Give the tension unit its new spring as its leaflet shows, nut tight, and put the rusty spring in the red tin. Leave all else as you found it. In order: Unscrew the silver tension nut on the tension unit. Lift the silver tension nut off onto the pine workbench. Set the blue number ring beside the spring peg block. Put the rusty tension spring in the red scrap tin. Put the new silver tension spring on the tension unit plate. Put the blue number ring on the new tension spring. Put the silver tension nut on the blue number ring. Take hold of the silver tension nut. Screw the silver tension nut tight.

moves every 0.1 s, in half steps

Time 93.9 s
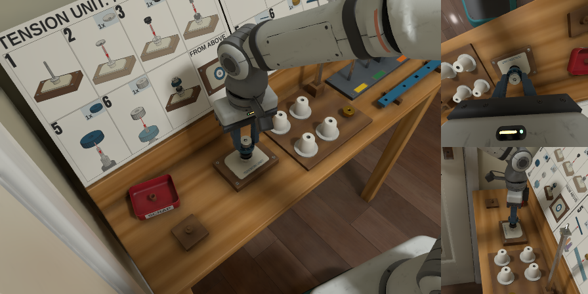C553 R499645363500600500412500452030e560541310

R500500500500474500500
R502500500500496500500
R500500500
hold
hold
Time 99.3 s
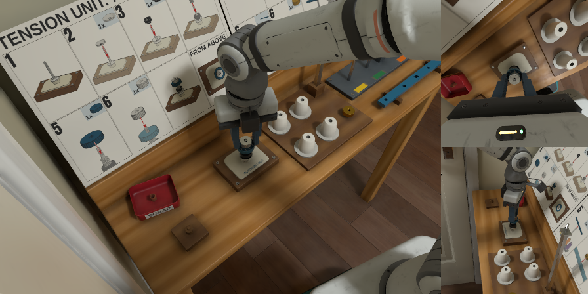C553 R499645363500600500596500529031e560541310

R500500500498388500500
R500500500498388500500
R500500500498386500500
R500498500500386502500
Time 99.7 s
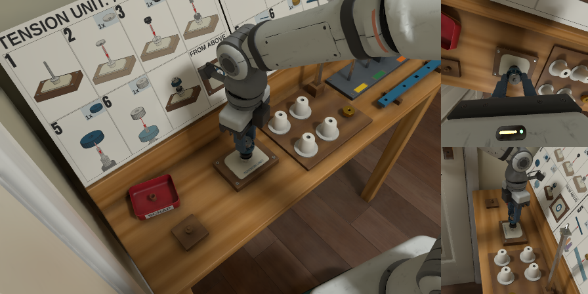C553 R499645363500600500545500590031e560541310

R500498500500386502500
R500498500500388500500
R500500500500388500500
R500500500500386500500
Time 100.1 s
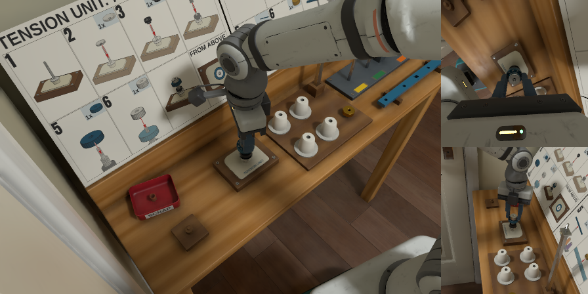C553 R499645363500600500466500594031e560541310

R502500500500386500500
R500500500500386500500
R500500500498386500500
R500498500498386500500
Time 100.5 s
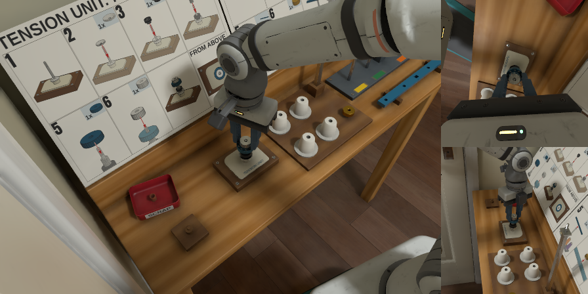C553 R499645363501600500408501539031e560541310

R500498500500388502500
R500500498500388502500
R500500498500388500500
R500500500500394500500
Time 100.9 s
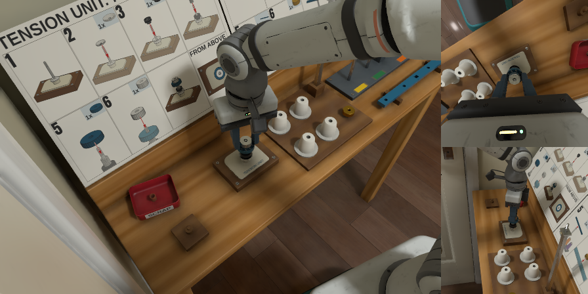C553 R499645363500600500408501460031e560541310

R500498500500432500500
R500500500500472500500
R500500500
hold
hold
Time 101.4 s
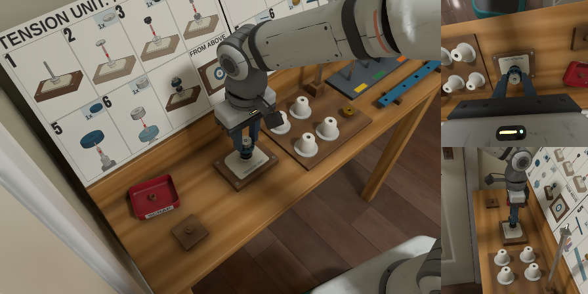C553 R499645363500600500419501442031e560541310

hold
R500500500500512500488
R500500500500530500500
R500500500500564500500
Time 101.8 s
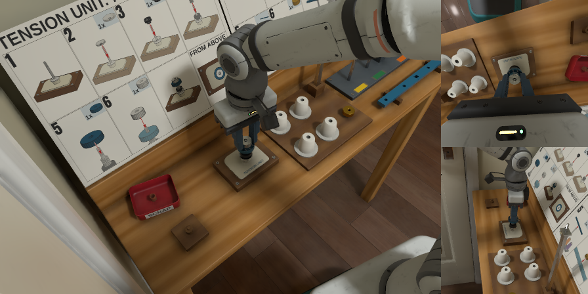C553 R499645363500600500411500455024e560541310

R500500500500594500500
R500500500500610500500
R500500500500612500494
R500500500500614500500
